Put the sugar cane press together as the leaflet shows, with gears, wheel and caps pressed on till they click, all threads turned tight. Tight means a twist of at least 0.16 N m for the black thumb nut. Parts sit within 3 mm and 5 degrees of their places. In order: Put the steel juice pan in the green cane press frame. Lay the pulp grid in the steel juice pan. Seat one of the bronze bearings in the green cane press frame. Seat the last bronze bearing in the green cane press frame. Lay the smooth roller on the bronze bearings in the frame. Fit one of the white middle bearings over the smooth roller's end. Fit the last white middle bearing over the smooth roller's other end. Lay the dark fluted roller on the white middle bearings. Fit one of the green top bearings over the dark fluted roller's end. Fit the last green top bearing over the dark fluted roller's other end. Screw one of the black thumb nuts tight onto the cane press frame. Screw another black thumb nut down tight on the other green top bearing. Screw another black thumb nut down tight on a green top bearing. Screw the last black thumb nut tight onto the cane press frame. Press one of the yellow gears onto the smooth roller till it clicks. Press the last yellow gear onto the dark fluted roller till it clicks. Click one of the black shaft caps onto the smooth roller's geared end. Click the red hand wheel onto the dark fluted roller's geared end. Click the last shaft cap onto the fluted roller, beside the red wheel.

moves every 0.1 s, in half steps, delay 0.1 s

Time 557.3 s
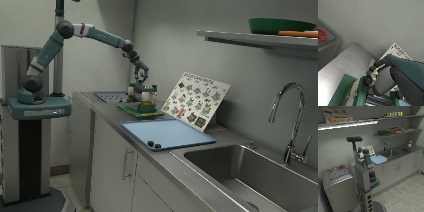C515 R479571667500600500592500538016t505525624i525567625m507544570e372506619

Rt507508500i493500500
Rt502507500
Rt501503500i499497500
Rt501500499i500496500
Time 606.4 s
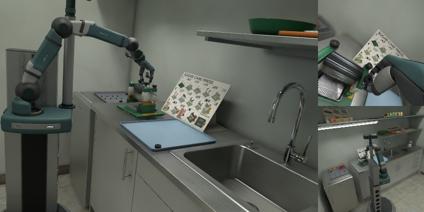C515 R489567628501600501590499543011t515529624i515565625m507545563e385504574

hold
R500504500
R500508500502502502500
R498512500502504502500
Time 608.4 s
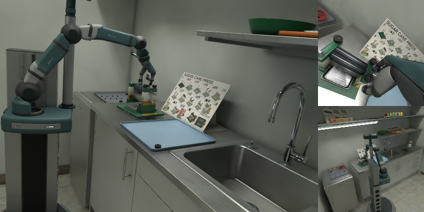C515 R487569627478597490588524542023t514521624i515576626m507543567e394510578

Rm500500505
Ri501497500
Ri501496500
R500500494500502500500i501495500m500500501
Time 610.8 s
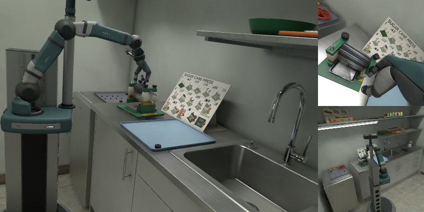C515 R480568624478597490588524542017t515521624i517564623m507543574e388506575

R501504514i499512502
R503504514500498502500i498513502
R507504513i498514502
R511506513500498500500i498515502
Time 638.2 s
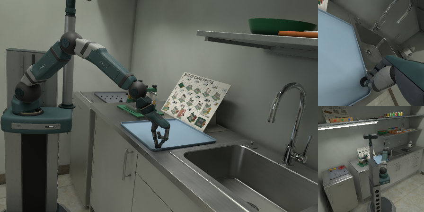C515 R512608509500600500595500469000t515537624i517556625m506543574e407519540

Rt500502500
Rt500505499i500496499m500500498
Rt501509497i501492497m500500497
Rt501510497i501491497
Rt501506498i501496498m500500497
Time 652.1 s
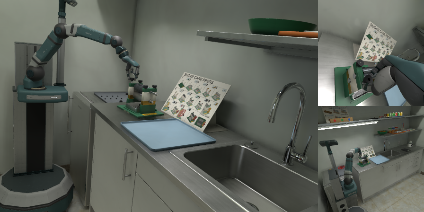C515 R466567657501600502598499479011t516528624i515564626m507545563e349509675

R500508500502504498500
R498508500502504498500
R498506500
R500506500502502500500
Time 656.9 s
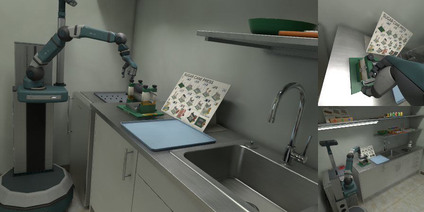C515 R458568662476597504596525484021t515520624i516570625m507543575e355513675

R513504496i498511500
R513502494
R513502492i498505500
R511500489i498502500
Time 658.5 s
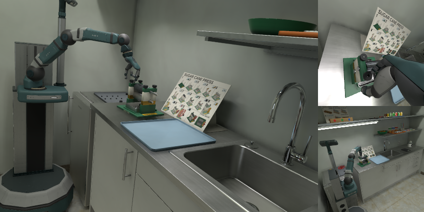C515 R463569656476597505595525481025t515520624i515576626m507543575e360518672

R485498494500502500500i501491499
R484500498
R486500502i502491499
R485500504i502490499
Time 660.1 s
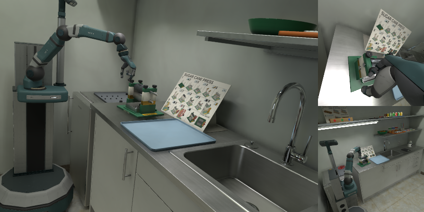C515 R456568660476597505595524482019t515520624i516566624m507543575e353512675

R511504509i499512502
R513506506i499512502
R514506504i499513501
R514504500i498513501
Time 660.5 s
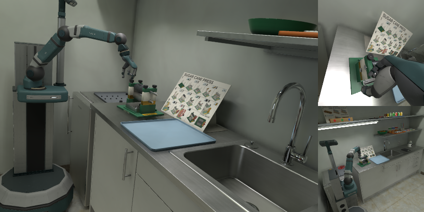C515 R458568662476597504596524484021t515520624i516569625m507543575e355513675

R515504496i498512500
R513502494
R511502491i498506500
R509500491i498502500
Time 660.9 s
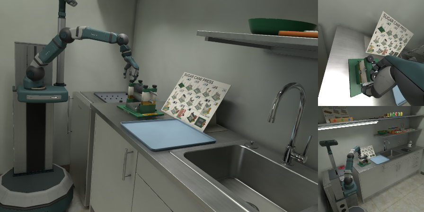C515 R461569662476597504596525484026t515520624i515580626m507543575e357515675

R509500489i498500500
R509500489i499497500
R507500489i499495500
R503500490500502500500i501494500
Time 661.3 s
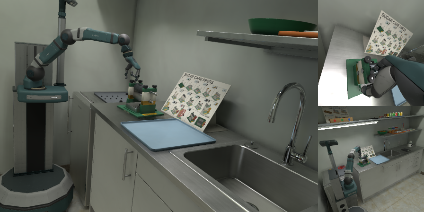C515 R463569660476597504596525484026t515520624i514580626m507543575e360517674

R501500488i501494499
R500500486500502500500i501494499
R498500486500502500500
R494498487500502500500i500495500
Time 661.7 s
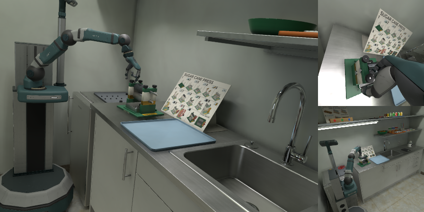C515 R464569658476597504595525482024t515520624i515576625m507543575e361518673

R492498487500502500500i500494500
R489498489500502500500
R487500490500502500500i501492499
R485500492500502500500
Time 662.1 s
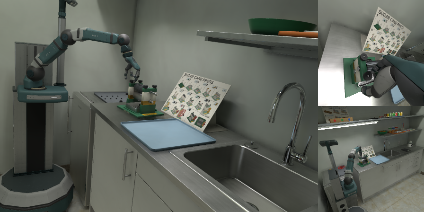C515 R463569656476597505595525481025t515520624i515577626m507543575e360518673

R485500494i501491499
R484500498i501490499
R484498502
R485498504i502490498
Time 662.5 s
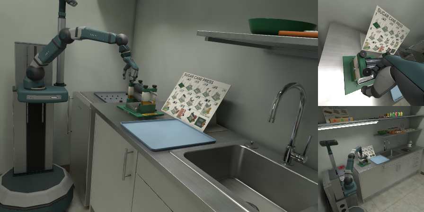C515 R460569654476597505595524480024t515520624i514575626m507543575e358516672

R487498508
R487500510i502491498
R488498515
R490500515i501498500
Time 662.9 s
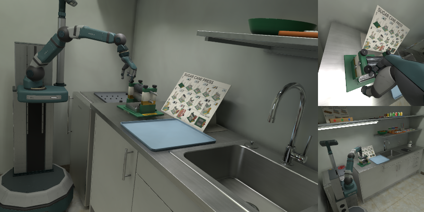C515 R458569655476597505595524480020t515520624i515568624m507543574e355514673

R494500515i501500501
R496500516500498500500i501503501
R498502516500496500500i500505501
R500502516i500506501
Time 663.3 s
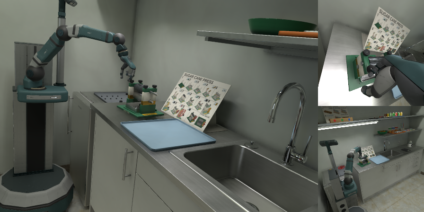C515 R456569657476597505595524481019t515520624i516566624m507543575e353512674

Ri500507501
Ri500509502
R501504504i500510502
Ri499511502
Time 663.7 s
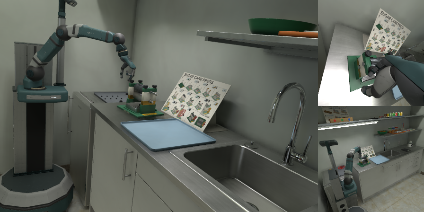C515 R456568659476597505595524482020t515520624i516567625m507543575e353512674

Ri499511501
Ri499511501
Ri499512501
R505506505500498502500i499513501
R509506509i499514500
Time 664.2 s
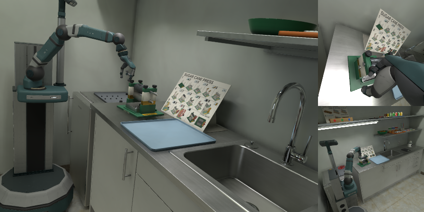C515 R456568659477597505595524482020t515520624i516568625m507543575e353512674

R511506511500498502500i499515500
R513506510
R513506508500498500500i499516501
R515506506500498500500i499516501
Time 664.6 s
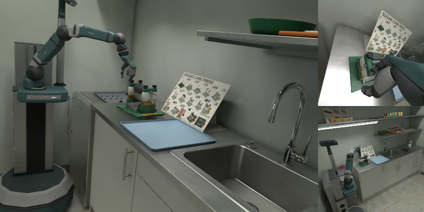C515 R456568661476597504595525483021t515520624i516569625m507543575e354512675

R516506502i498517501
R516504498
R513502494
R511502493i498504500
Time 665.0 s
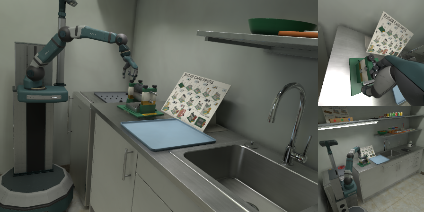C515 R459569663476597504596524484027t515520624i516581626m507543575e356514675

R511500491i498500500
R511500493i499497500
R509500493i500493500
R507500493i501491500
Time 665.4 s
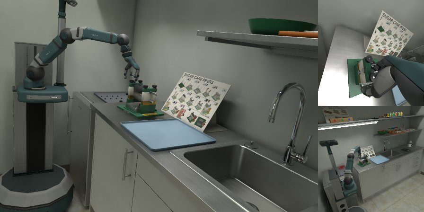C515 R462569661476597504596525484028t515520624i514584626m507543575e359516674

R507500489500502500500i501492499
R503500488i501493499
R501500488500502500500i501494499
R500498486i500494500
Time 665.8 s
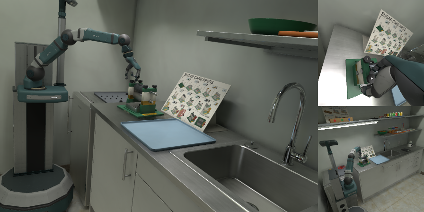C515 R464569660476597504595525483024t515520624i515576625m507543575e361518674

R496498485500502500500
R494498485
R492498487500502500500i500494499
R487500488i500493499
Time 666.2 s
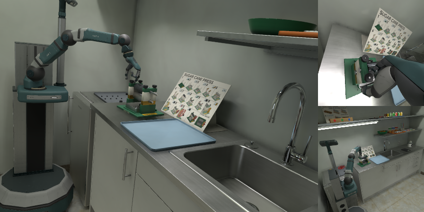C515 R464569657476597504595525482024t515520624i515576626m507543575e361518673

R485500490500502500500i500492499
R485500492500502500500i500491499
R485500494
R484500498i501490498
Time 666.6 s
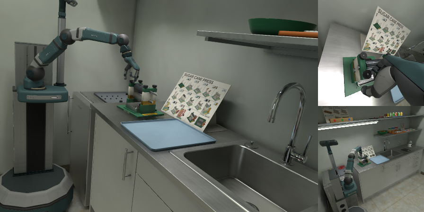C515 R462569655476597505595524481024t515520624i514576626m507543575e359517672

R484498502i502490498
R485498504
R487498508i502492499
R489498511
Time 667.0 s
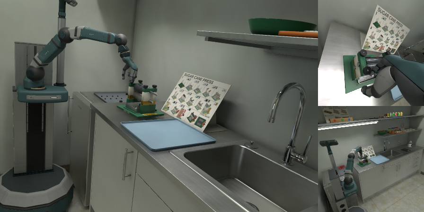C515 R459569654476597505595525480022t515520624i514572625m507543574e356515672

R488500515
R490500513i501498500
R492502515i501500500
R496502518500498500500i501502501
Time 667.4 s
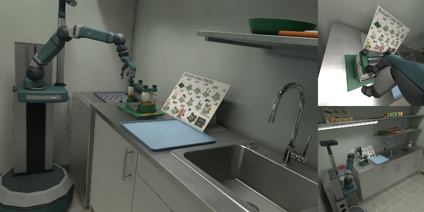C515 R457569656476597505595524480020t515520624i515567624m507543574e354513673

R498502518500496502500i501503501
R502502520500496502500i502504501
R505504521i501506501
R506504515500496500500i500509501
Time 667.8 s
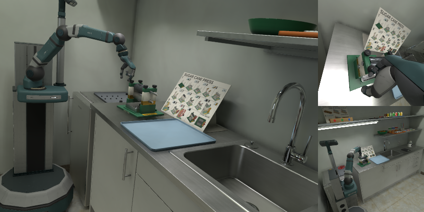C515 R456569658476597505595525482019t515520624i516565624m507543574e353512674

R508506513i500511502
R512506516i500513502
R515506512500498502500i499514502
R513506508i499515501
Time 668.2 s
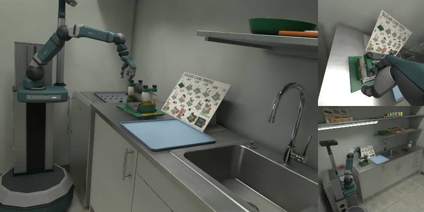C515 R457568661476597504596524483019t515520624i517566625m507543574e354513675

R514506504i498516501
R516506500i498517501
R518506498500500500500i498518501
R515504494i498513500
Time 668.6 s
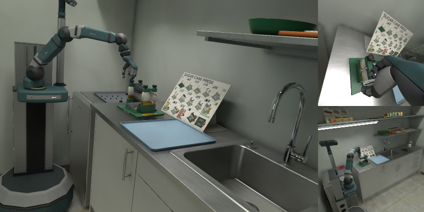C515 R459569662476597504596525484022t515520624i516572625m507543575e356514675

R513504490i497514501
R511502489
R509500491i499496500
R509500493i500492500
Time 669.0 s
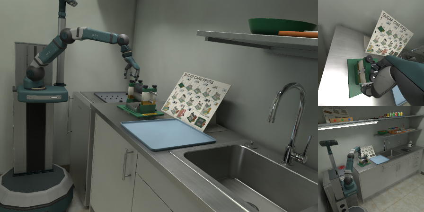C515 R462569661476597504596525484029t515520624i514585626m507543575e359516674

R507500491500502500500i501490499
R503500490i501492499
R501500488500502500500i501493499
R499500488
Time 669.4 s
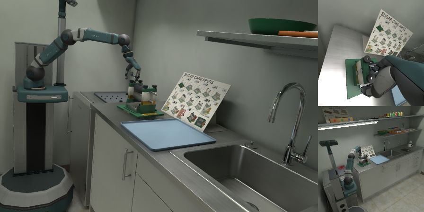C515 R463569659476597504595525483025t515520624i515577626m507543575e361518674

Ri501494500
hold
Ri500494500
hold
R496494498t500498500i500496499
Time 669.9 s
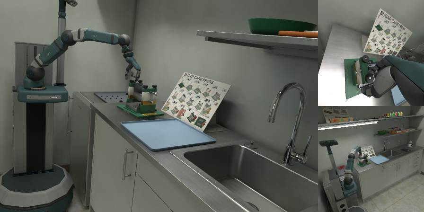C515 R464569658476597504595525483024t515520624i515575626m507543575e361519673

R496478498i500496499
R496468498500500498500
R498476498499500490500
R502492498498500484500i500498499
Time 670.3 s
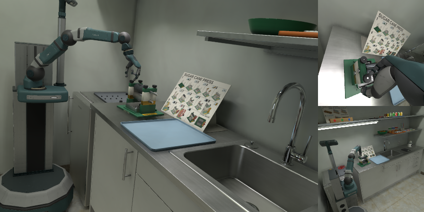C515 R464565658477597504596523482024t515519624i515572625m507543575e361518673

R502502498496500481500i499503500
R502504498496500481500
R502502498496500481500i500503501
R502502500498502482500
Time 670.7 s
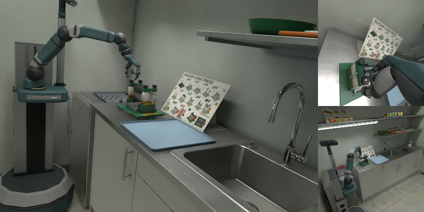C515 R465566657490600502598510482025t515518624i515574625m507543575e355513674

R502502500498502486500
R502502500497500490500
hold
hold
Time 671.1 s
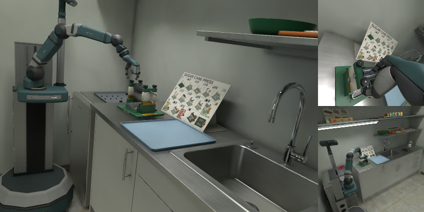C515 R466566657500600500598500481026t515518624i515575626m507543575e350510675

hold
R498512500
R498522498
R500524498
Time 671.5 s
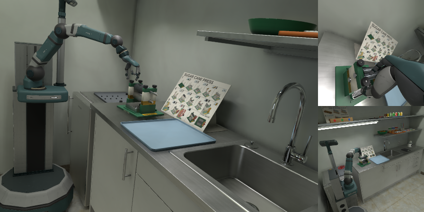C515 R466568657500600500598500482026t515518624i515575626m507543575e350510675

R500520500
R500512500
hold
hold
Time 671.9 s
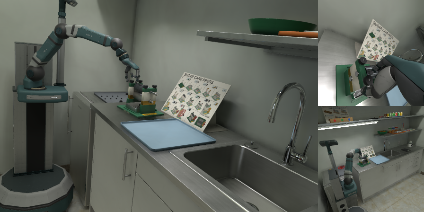C515 R466571657500600500598500482026t515518624i515575626m507543575e350510675

hold
Rt500505500i500494500
hold
Ri500494500
Rt500504501i500494500
Ri500494500
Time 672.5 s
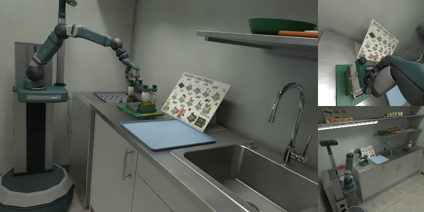C515 R466571657500600500598500481019t515523624i515569626m507543575e350510675

Rt500504500i500494500
Rt500506500
Rt500506499i500499499
Rt500504499i500494498
Rt501509498i502488497m500500497
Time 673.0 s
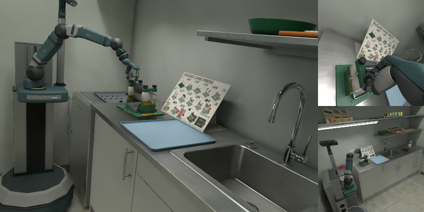C515 R466571657500600500598500482012t515527625i515565626m507543575e350510675

Rt502514496i503482495
Rt502516495i503482494m500500497
Rm500500497
Rm500500497
Rm500500497
Rm500500497
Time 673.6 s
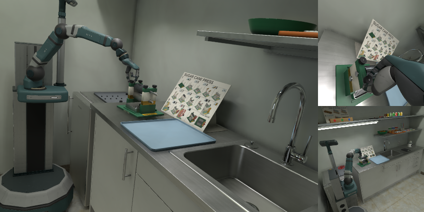C515 R466571657500600500598500482011t515528624i515563625m507544569e350510675

hold
Rt502516496m500500497
hold
Rm500500497
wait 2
Rm500501498
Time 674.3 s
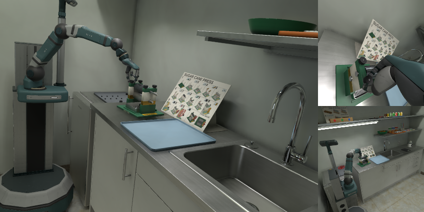C515 R466571657500600500598500482011t515528624i515563625m507544564e350510675

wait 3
Rt501509498i501492498m500500501
Rt500496500i500504500m500500503
Rt498495500i502504500
Rt493497500i507502500m500499503
Rt487502500i512498500
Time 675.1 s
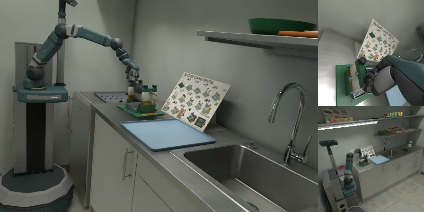C515 R466571657500600500598500482015t515525624i516566625m507545565e350510675

Rt486507500i514494500m500500502
Rt490508500i509492500m500500502
Rt499510500i501490499
Rt508514499i494486496
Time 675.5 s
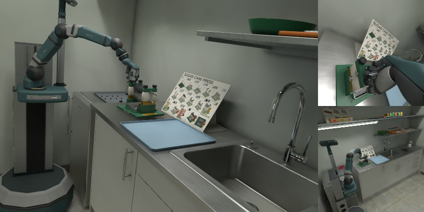C515 R466571657500600500598500482009t500529625i531562626m507544567e350510675

Rt513516498i492484495m500500501
Rt514510499i493488496
hold
Rt514509498i493488494m500500501
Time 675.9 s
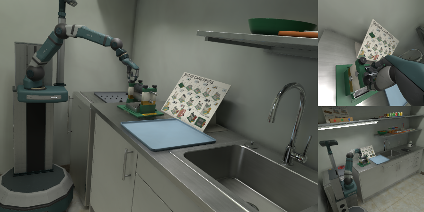C515 R466571657500600500598500481001t502534625i529557626m507544568e350510675

Ri493488494
Rt515511497
Rt516512497
Ri495487495
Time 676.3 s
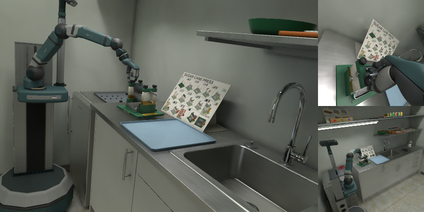C515 R466571658500600500598500482004t502533624i525559625m507544569e350510675

Rt517513496
Ri495487494
Rt508496501i497504500
Rt508493501i499507500
